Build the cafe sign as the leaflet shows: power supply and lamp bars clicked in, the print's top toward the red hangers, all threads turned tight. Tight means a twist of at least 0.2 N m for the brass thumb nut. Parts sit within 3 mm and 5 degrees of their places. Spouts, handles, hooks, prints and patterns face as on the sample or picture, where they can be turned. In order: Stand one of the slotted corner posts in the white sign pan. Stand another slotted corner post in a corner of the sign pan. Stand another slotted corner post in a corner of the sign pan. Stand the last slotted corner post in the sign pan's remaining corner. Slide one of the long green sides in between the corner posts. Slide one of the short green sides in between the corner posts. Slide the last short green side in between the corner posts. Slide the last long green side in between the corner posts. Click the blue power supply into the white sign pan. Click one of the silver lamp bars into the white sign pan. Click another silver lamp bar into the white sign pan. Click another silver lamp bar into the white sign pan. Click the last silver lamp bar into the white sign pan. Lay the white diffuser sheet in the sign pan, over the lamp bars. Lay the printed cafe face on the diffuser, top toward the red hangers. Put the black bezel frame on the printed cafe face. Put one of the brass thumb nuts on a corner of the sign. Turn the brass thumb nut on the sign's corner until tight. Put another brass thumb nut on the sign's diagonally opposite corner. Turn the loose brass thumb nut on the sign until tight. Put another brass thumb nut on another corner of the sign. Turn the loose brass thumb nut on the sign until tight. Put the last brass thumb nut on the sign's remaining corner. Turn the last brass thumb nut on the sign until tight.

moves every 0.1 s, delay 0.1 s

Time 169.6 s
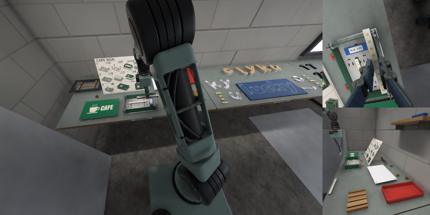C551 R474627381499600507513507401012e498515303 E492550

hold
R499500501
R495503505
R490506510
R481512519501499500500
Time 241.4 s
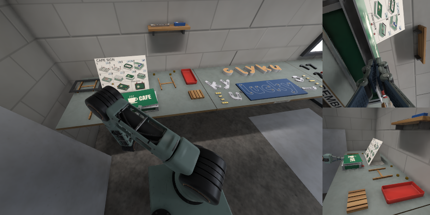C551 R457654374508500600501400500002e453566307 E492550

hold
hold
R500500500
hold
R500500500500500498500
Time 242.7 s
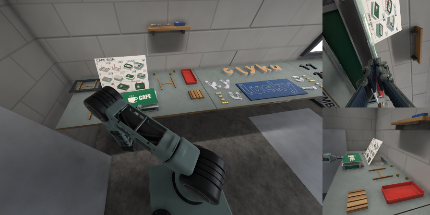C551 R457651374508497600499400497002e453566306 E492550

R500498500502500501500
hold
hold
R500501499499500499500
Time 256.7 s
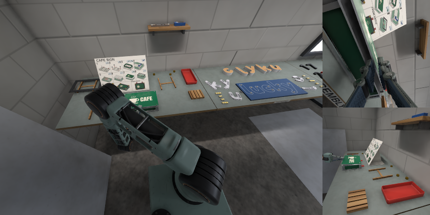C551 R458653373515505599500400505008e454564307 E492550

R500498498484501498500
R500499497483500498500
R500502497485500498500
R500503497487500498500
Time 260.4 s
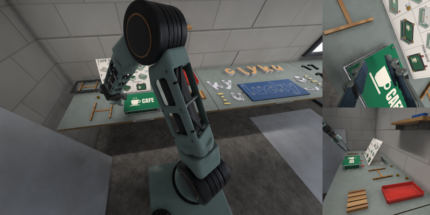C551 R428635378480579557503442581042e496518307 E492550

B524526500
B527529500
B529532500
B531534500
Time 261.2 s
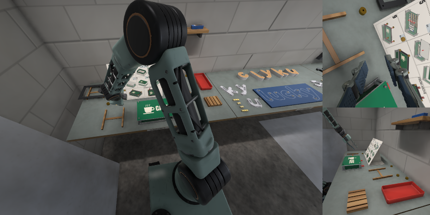C551 R428635378480579557503442581042e496518307 E492550

B534537500
B534537500
B533536500
B531534500
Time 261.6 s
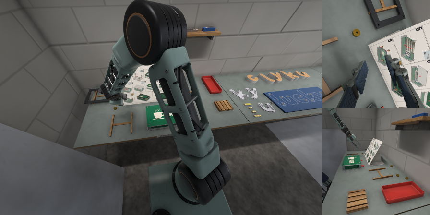C551 R428635377481580557503442581042e496518307 E492550

B529531500
B526528500
B523526500
B520522500
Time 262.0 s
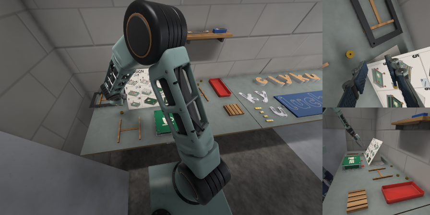C551 R428635377481580557503442581042e496518307 E492550

B517519500
B513514500
B509510500
B505506500
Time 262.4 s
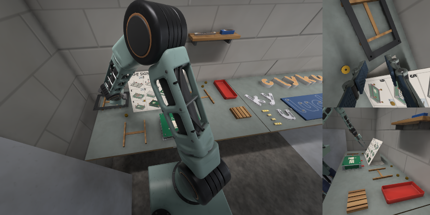C551 R429635377481580557503442581042e496518306 E492550

hold
hold
hold
hold
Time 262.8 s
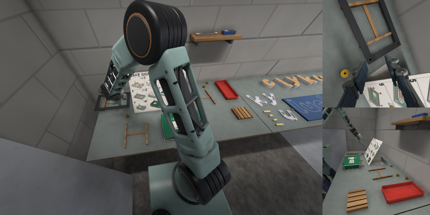C551 R428635378481580557503442581042e496518307 E492550

hold
R497501501498499501500
R492503502495498502500
R484506504491497503500
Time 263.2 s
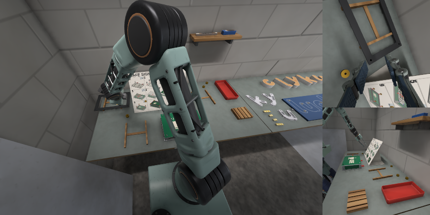C551 R428635378479580556503444583042e496518307 E492550

R478507506488495504500
R474508508486494504500
R473510509484494505500
R471511508483493505500
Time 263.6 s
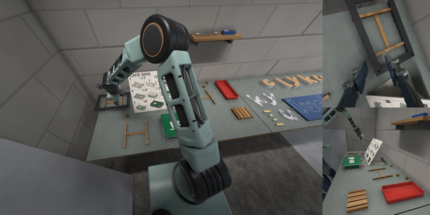C551 R418639380472588538499460592042e501525319 E492550

R472512508484493505500
R472514508484493504500
R472517508484493504500
R476519507486494503500
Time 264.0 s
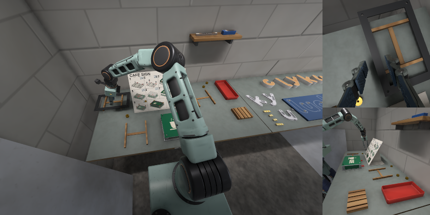C551 R406644383465593512491484598042e504545337 E492550

R480520506488495503500
R487517504493497502500
R494514502497499501500
R497506500
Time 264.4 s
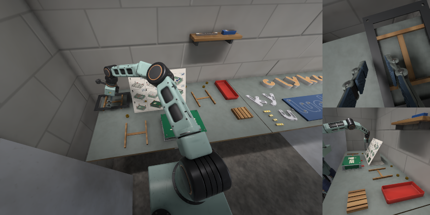C551 R398652385462592495485499599042e498566343 E492550

R499502501
hold
hold
R500505500
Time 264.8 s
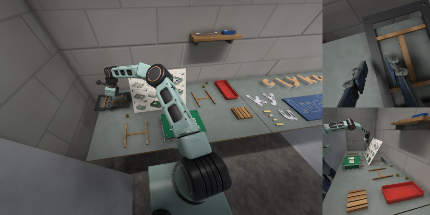C551 R398653385462592495485499599042e497568343 E492550

R500510500
R500515500
R500516501
R500514501
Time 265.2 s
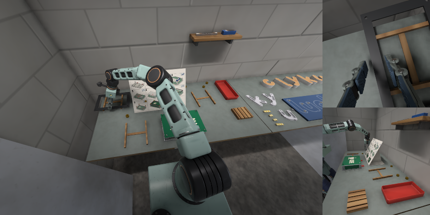C551 R398658386462592495485499599042e496570344 E492550

R500511500
R500506500
hold
R500500500
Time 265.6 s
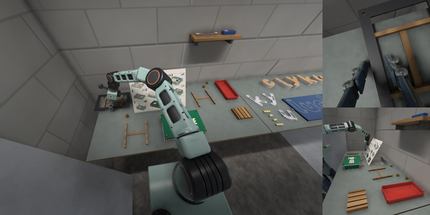C551 R398662386462592495485499599042e496572344 E492550

R500500499500500500460
R500500500500500500460
R500500500500500500460
R500500500
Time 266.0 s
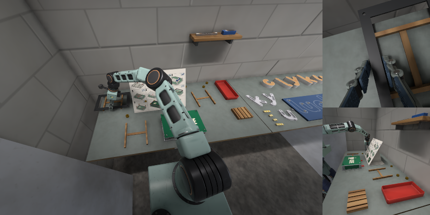C551 R398662386462592495485499599025e496572344 E492550

hold
hold
hold
hold
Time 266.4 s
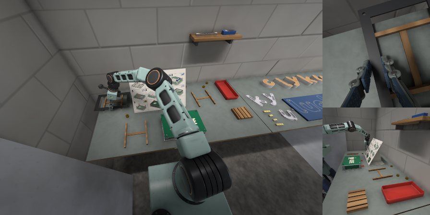C551 R398662386462592495485499599024e496572344 E492550

R496497494
R491494485
R483488473
R480483462e494480493
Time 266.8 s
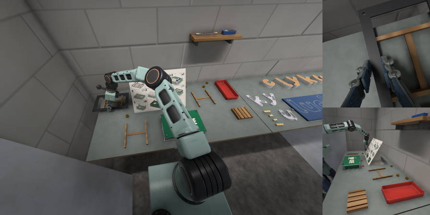C551 R395660381462592495485500599024e495570344 E492550

R481479454
R487477452
R499477451
R511477450499499500500
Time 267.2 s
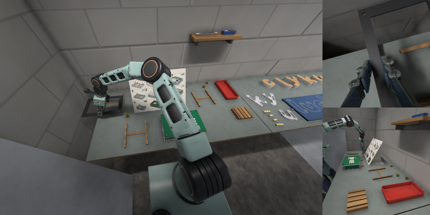C551 R389652361462592495485499599024e494559339 E492550

R525479457
R536481463
R544484470
R550487475
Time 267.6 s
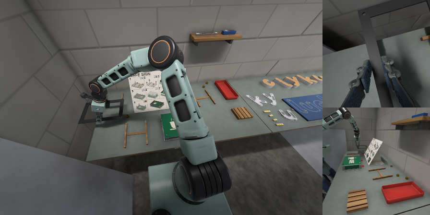C551 R401643343461592495485499599024e503540333 E492550

R553490482e543475489
R555492486
R556493489
R556494491
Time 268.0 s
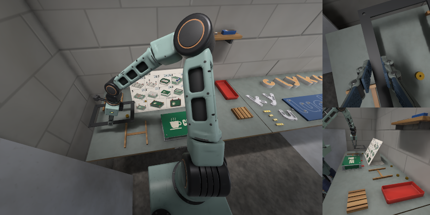C551 R424639336461592495485499599024e520527327 E492550

R557496493
R557496495
R557497497
R558498498
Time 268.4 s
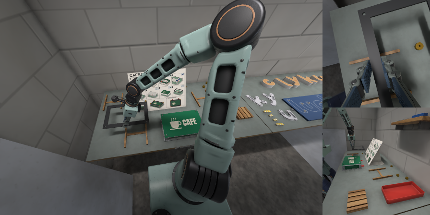C551 R448638333462592495485499599024e540521319 E492550

R557498499e552502480
R557499500e553505477
R557500500e550507473
R557501500e548509469
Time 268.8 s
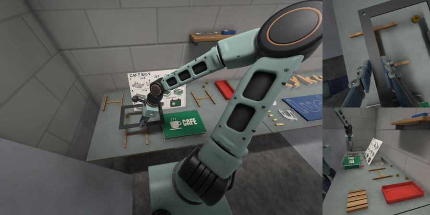C551 R473638332462592494485500599024e562521309 E492550

R557501501e544510467
R557502502
R557502501
R557503501
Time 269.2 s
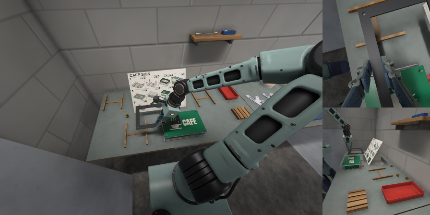C551 R498638332462592494485500599024e582525295 E492550

R557504501
R557505502
R557507500
R555509498
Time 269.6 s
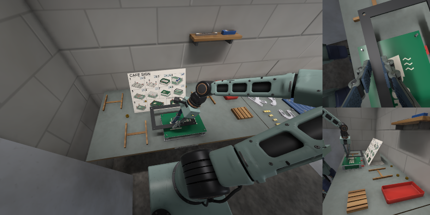C551 R522640333462592494485501599024e596532279 E492550

R545511494
R531512490
R514510489
R500507490
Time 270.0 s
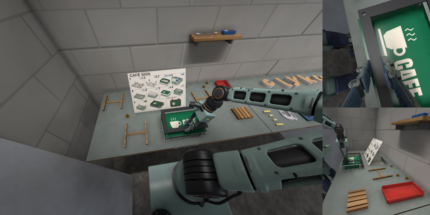C551 R539645329462592493485501599024e602538266 E492550

R496504494
hold
hold
hold
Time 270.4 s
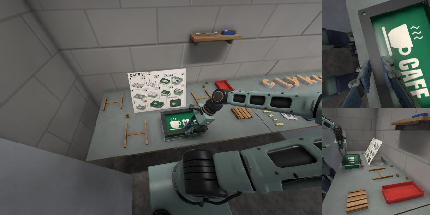C551 R538646327463593493485501599024e601537265 E492550

R501502500501500500500
R501504499
R501504499501500500500
R500504500
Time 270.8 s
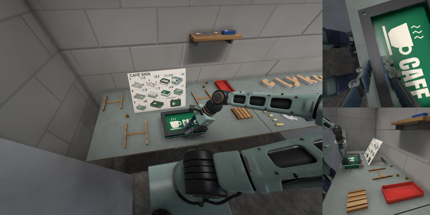C551 R538648327463593494485500599024e602537265 E492550

R500504500
R500503500
R500502500
R500502500
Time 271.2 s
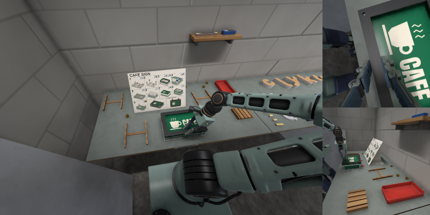C551 R538649327463593494484500599024e602538266 E492550

R500502500501499500500
hold
R500501500500500500500
R500502500500501500500
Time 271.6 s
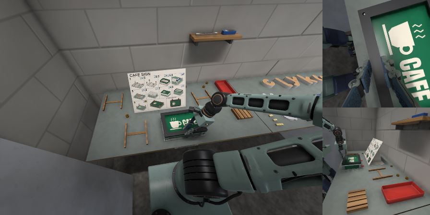C551 R538650327463593495484499599024e602538266 E492550

R500503500e503504500
R500503500
hold
R500500500
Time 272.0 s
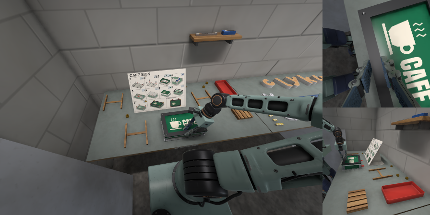C551 R538651327463593495485499599024e603539267 E492550

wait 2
R501501500
R501502501
R500502501
R500502501
